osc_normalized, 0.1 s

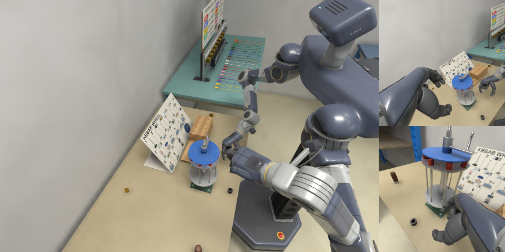R 309 1 870, -6 50 -87, 99 12 1, 30, tips 15 15 124, 15 78 125, 6 44 74, -10 40 66, -21 39 60. L 333 291 1237, 0 -42 -91, -79 55 -25, 50, tips 14 -14 124, 24 -79 126, 6 -80 125, -10 -40 66, -21 -39 60. Base. Camera 460 647 1753, 6 -71 -71, -100 -5 -4

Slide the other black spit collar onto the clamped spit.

[-0.006, 0.113, -0.112, 0.000, 0.000, 0.000, 0.38, 0.000, 0.000, 0.000, 0.000, 0.000, 0.000, 0.000, 0.000, 0.000, 0.000, 0.000, 0.000, 0.000, 0.000, 0.000, 0.000, 0.000, 0.000, 0.000, 0.000, 0.000, -0.04, 0.000, 0.000, 0.000, 0.000, 0.000, 0.000, 0.000, 0.000, 0.000, 0.000, 0.000, 0.000, 0.000, 0.000, 0.000, 0.000, 0.000, 0.000]
